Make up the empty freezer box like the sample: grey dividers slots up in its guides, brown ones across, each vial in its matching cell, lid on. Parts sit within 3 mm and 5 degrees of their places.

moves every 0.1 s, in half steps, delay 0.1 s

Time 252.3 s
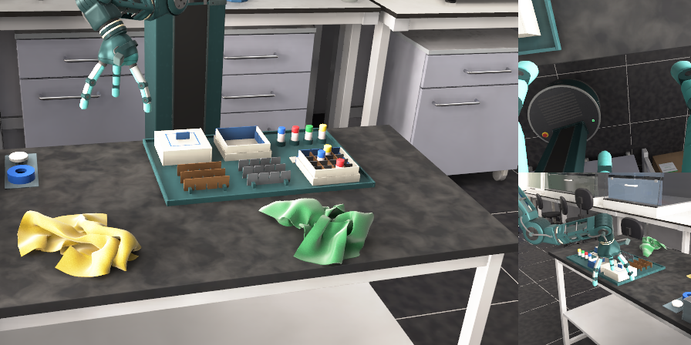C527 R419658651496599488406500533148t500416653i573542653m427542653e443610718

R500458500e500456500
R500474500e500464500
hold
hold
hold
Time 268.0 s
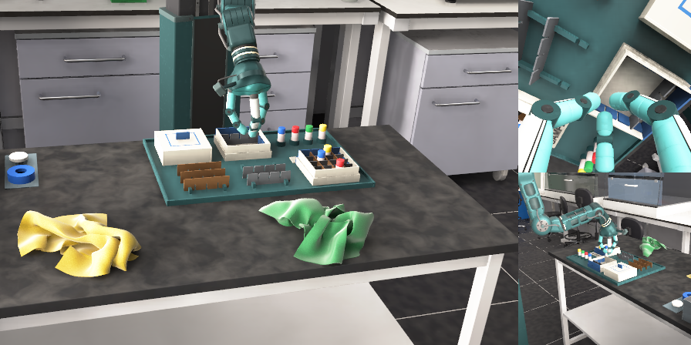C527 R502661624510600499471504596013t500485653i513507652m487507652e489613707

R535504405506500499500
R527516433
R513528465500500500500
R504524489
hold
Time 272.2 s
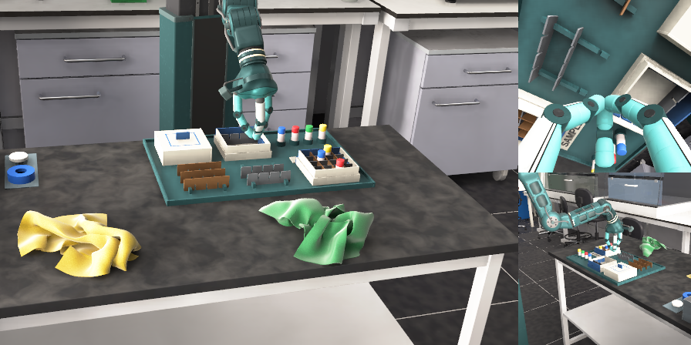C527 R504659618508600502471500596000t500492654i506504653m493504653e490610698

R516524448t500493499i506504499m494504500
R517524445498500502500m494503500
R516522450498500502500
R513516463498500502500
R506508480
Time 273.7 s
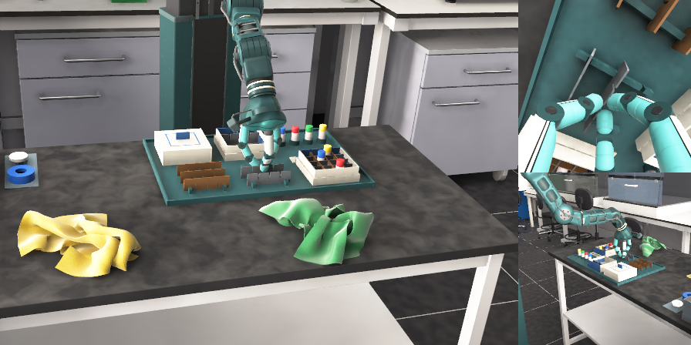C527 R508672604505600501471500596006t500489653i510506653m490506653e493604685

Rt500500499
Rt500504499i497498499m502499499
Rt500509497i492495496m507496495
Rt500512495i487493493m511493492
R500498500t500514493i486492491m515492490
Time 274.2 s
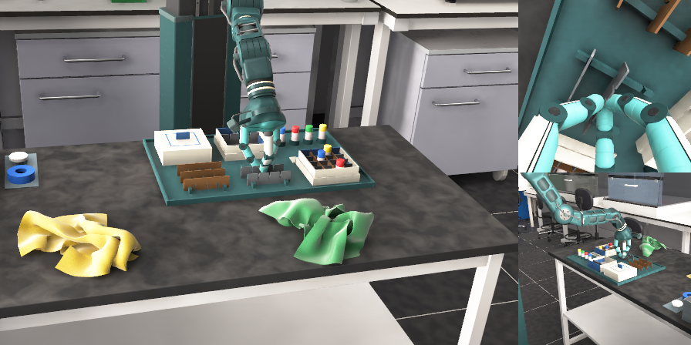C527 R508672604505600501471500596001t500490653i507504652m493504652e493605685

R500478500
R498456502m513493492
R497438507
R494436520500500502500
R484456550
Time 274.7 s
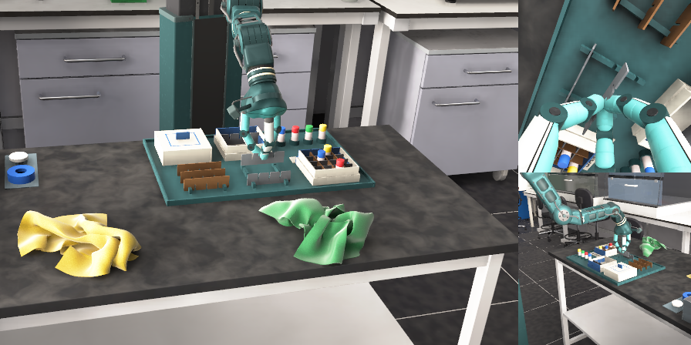C527 R508663605505600501471501596000t500491653i507504652m493504652e493605686

R474482581501500504500
R467498597499500504500
R466500599499500506500
R468500599
R470502590501500504500
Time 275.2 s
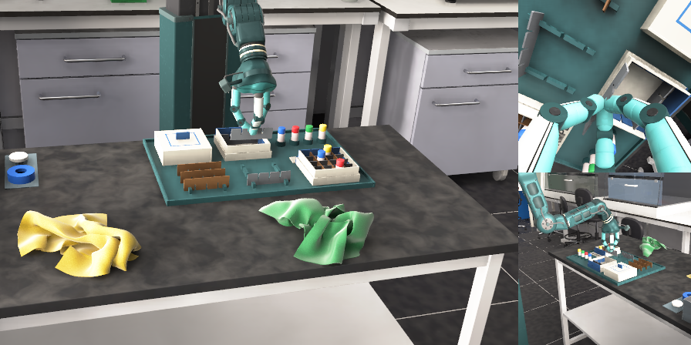C527 R501659626501600500471501596000t500491653i507504652m493504652e490612705

R477512566501500504500
R486522540
R495518515500500502500
hold
hold
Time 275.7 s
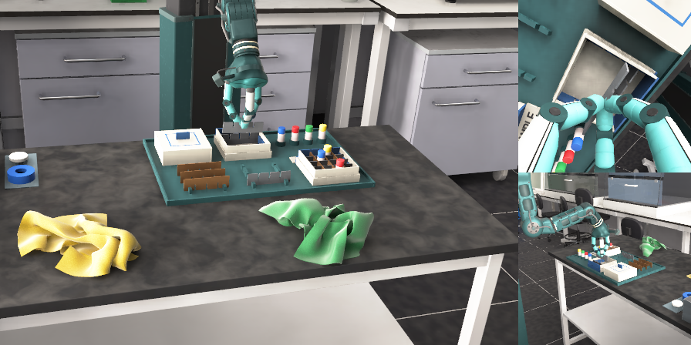C527 R497662638499600499471501596000t500491653i507504652m493504652e489615720

hold
R498500502493500497500
R498502502487500497500
hold
R500502500496500499500
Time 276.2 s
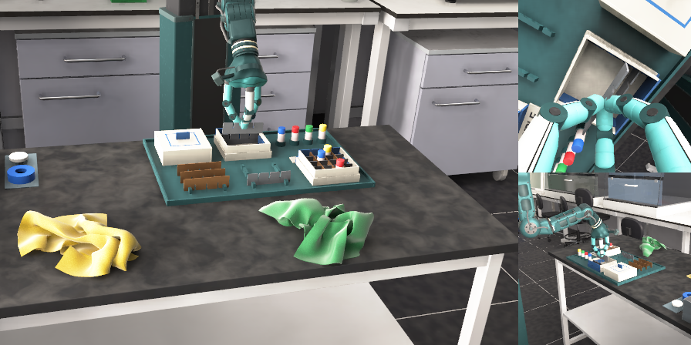C527 R497662638501600494471506595000t500491653i507504652m493504652e488615723

R500506500
R500510500
R502508500
R502506502
R502506502500500498500
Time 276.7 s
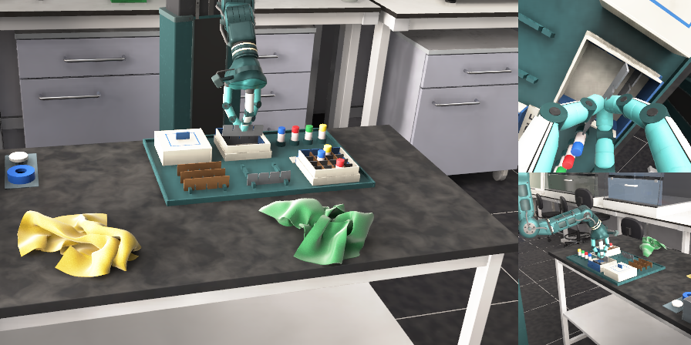C527 R497664638501600493471507595000t500491653i507504652m493504652e488615724

R500510502501500496500
R498510498503500493500
R495510497502500491500
R498510498503500493500
R500510500501500496500
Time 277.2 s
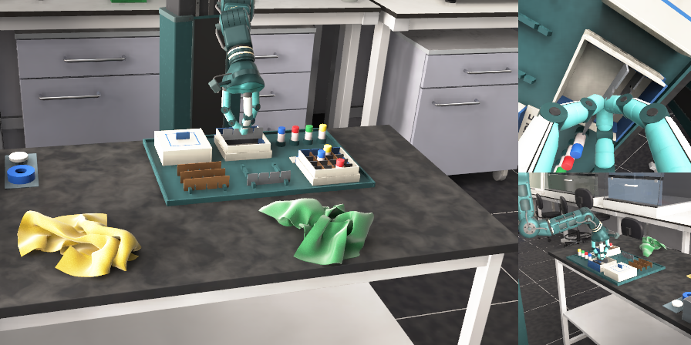C527 R496666638506600495471507596000t500491653i507504652m493504652e488615724

R500506500
hold
hold
R500506500
R500514500498500500500
R500518500
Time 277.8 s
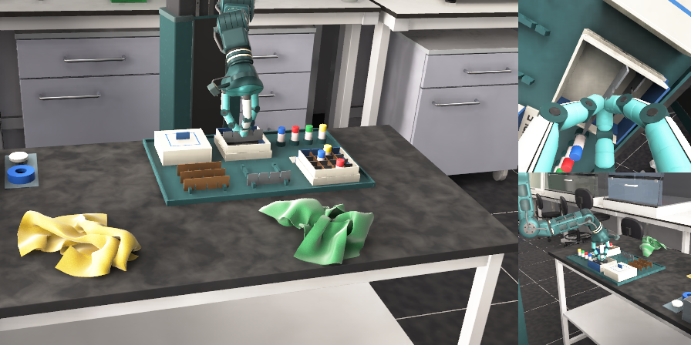C527 R497668638507600495471507596000t500491653i507504652m493504652e488615724

R500516502
R500512500
R500510500t500513493
R500506500t500508495i492495494m508495494
Rt500500498i500500498m500500498
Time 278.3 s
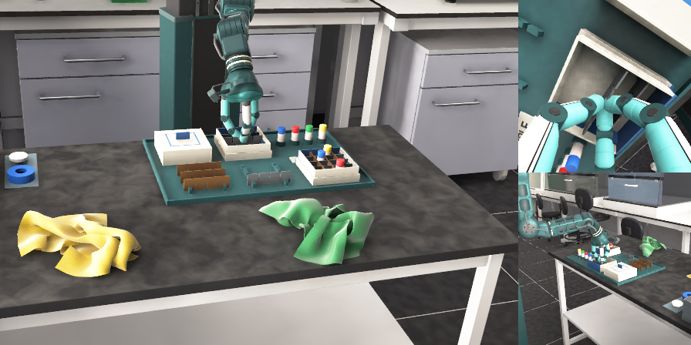C527 R497671638507600494471507595000t500491653i507504652m493504652e488615724

Rt500495499i506503500m494503500
Rt500495500i507504501m493504501
Rt500496500i507504502m493504502
Ri503502501m497502501
hold
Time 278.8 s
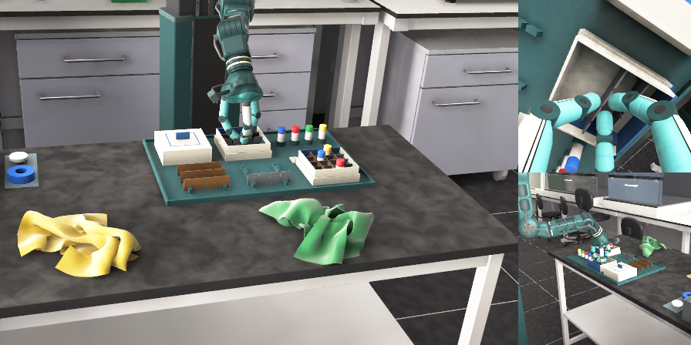C527 R497671638507600494471508595014t500485652i514508652m486508652e488615724

Ri499500500m501500500
Rt500501500
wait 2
R500496500
R500476500
R501454496
R511448473502500500500
R521458445504500499500
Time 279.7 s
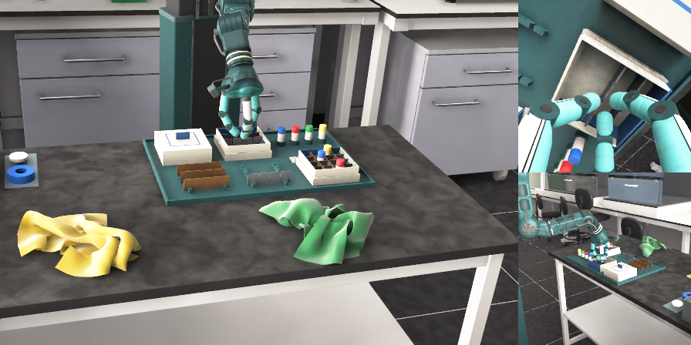C527 R497665638507600494471508595013t500485652i513508652m487508653e488615722

R531476414506500499500
R536492397508500498500
R540498389507500496500
R539498392505500497500
R539500394504498497500
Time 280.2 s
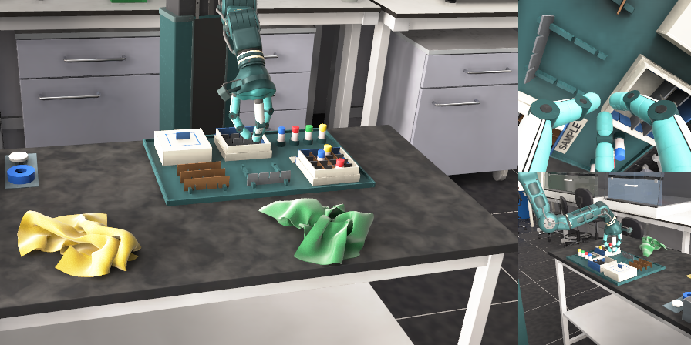C527 R505661614509600500471502596013t500485652i513508652m487508653e491609694

R536504400504498499500
R526518427
R514530460500500500500
R503526487
hold
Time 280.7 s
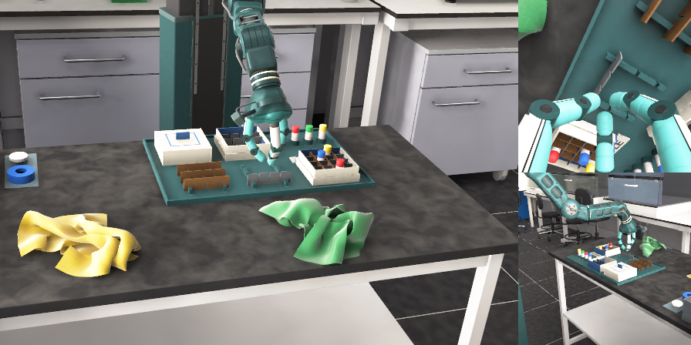C527 R512664596509600504470499595013t500485652i513508652m487508652e494599676

hold
R500500502
hold
hold
hold
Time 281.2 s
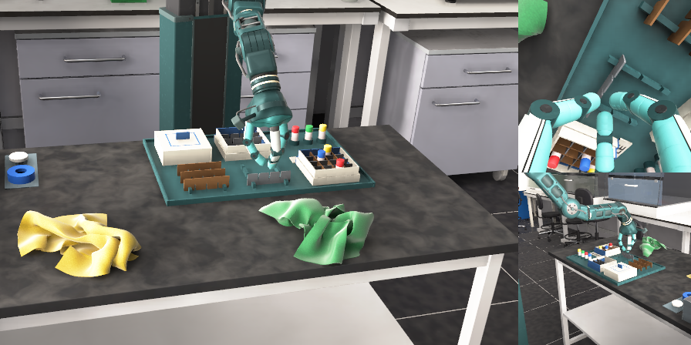C527 R512666596509600503470500596013t500485652i513508652m487508652e494599676

R502500498
hold
hold
hold
R500520500
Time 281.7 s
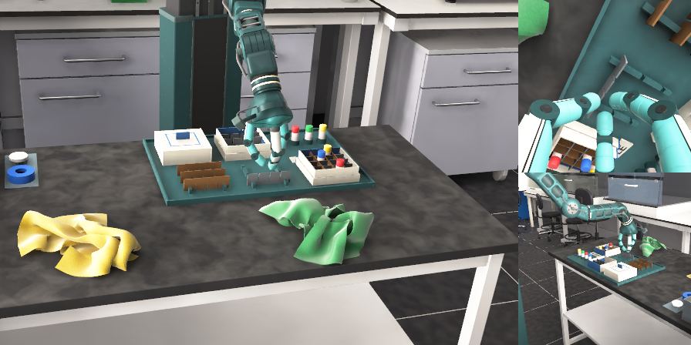C527 R512666595509600503470500596013t500485652i513508652m487508652e494599675

R498538502t500502500i498499500m502499500
R498538502t500505500i496498500m504497500
R500522500i496497500
R500510500t500505500i495497500m505497500
R500504500t500499500i495497500m505497500
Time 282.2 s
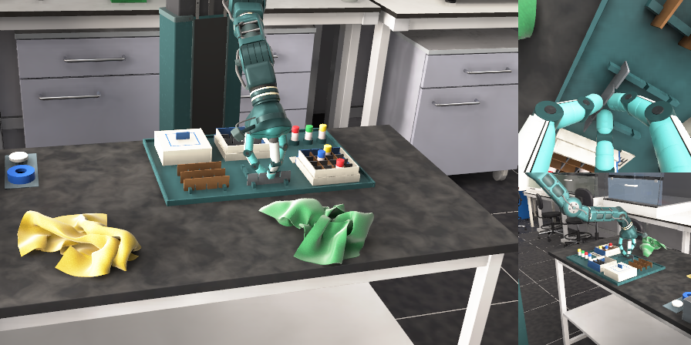C527 R512672596509600503470500596007t500489652i510506653m490506653e494598674

Rt500503499i497498498m504498498
Rt500507496i493496495m508496495
Rt500512494i489494492m511493492
Rt500512494i489493492m511493492
Rt500512494i489493493m511493493
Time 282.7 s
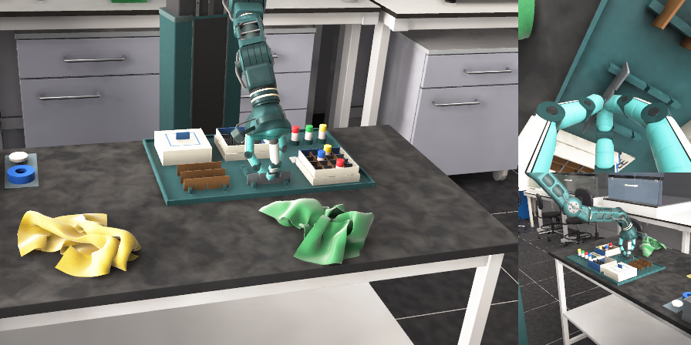C527 R512673596509600503470500596001t500490652i507504652m493504652e494598674

Rm510493493
R500498502m510493493
R498496502i490493493m510493493
Ri490493493m510493493
Ri490493493m510493493
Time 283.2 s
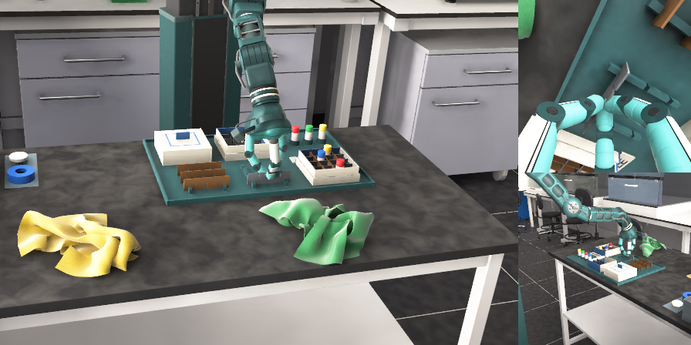C527 R512672596509600503470500596000t500490652i507504651m493504651e494598675

R500500500t500511495i488493493m512493493
hold
R500488500
R500466500
R499446506
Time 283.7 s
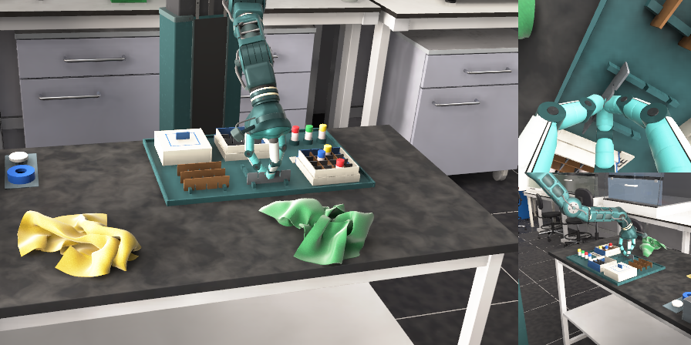C527 R512671596509600503470500596000t500490652i507504651m493504652e494599675

R495432515
R485442538
R474470569500500502500
R465494595501500506500
R462500604499500506500
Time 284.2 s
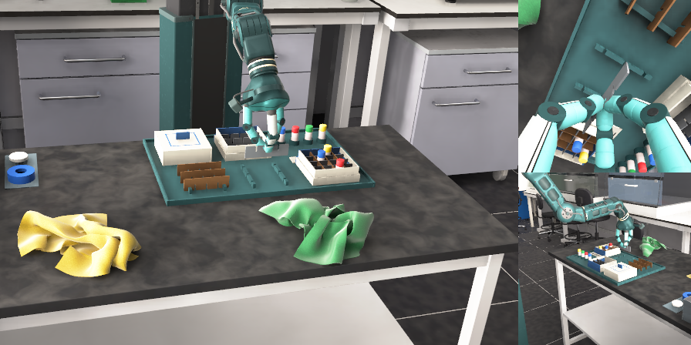C527 R509658603509600502470501596000t500490652i507504651m493504652e492604685

R462502604499500504500
R464502602501500504500
R469508584501500506500
R479518557
R488520531
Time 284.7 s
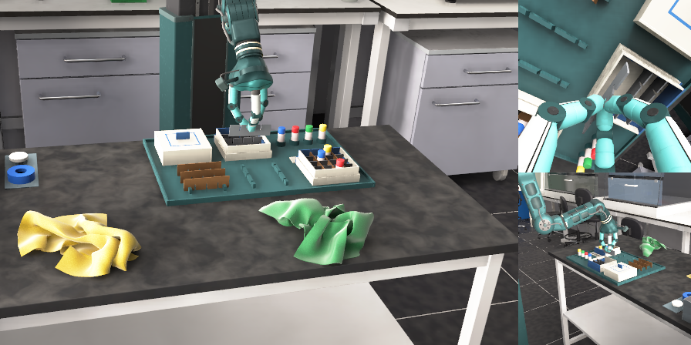C527 R500659628505600501471501596000t500490652i507504651m493504652e489613710

R496512511
hold
hold
hold
R500504500493500497500
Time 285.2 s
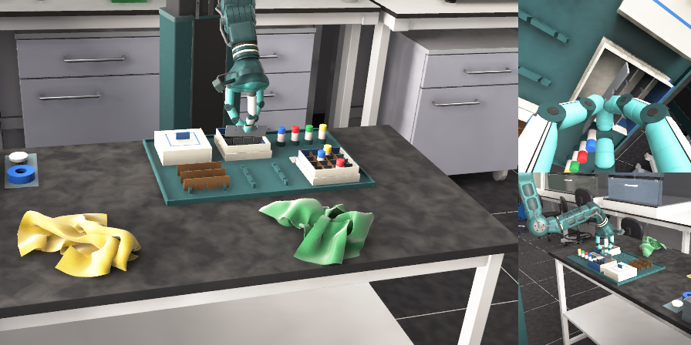C527 R498661632504600501471500596000t500490652i507504651m493504652e489614714

R500506500489500496500
hold
R500502500496500499500
R500506500
R500508500
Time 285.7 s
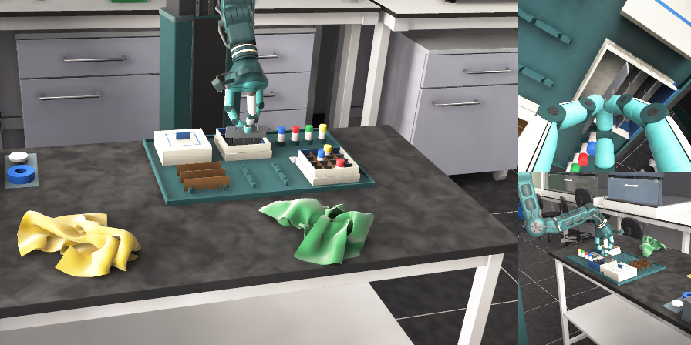C527 R499662632506600496471506595000t500490652i507504651m493504652e489614717

R502508500
R502506502
R502508502502500498500
R500510500501500496500
R498510498502500491500
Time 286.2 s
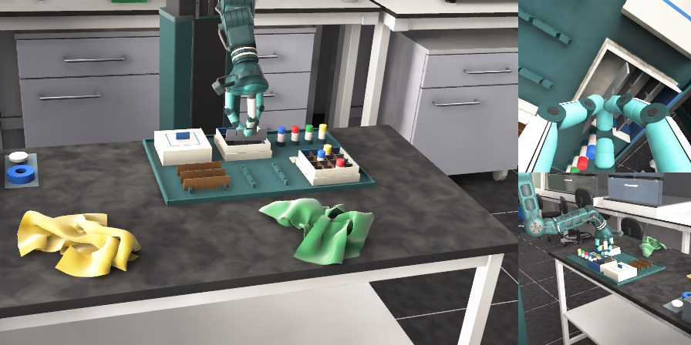C527 R499664632507600496471506595000t500490652i507504651m493504652e488614717

R496510499502500491500
R498508498503500493500
R500510500
hold
hold
